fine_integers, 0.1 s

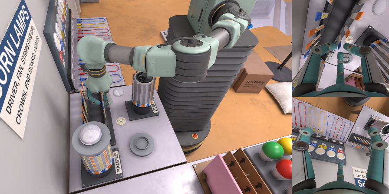R 522 -22 1239, 0 0 -100, 0 100 0, 142, tips 0 -82 147, 71 41 147, -71 41 147. L 545 372 917, -1 0 -100, -33 -94 0, 20, tips 0 18 147, 16 -9 147, -16 -9 146. Base. Camera 450 822 1449, -11 -66 -75, -99 9 7
52216,-2190,123863,2,-31390,23,14210,0,-8181,14668,7069,4080,14674,-7070,4079,14674,54536,37191,91692,30937,-5295,-78,1974,0,1775,14674,1562,-898,14678,-1556,-872,14631,0,0,0

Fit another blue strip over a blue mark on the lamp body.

52151,-2191,123901,-7,-31401,-1,14210,0,-8180,14669,7067,4080,14675,-7068,4079,14675,54598,37218,90924,30959,-5294,14,1951,0,1734,14673,1559,-871,14690,-1562,-855,14619,6,9,0
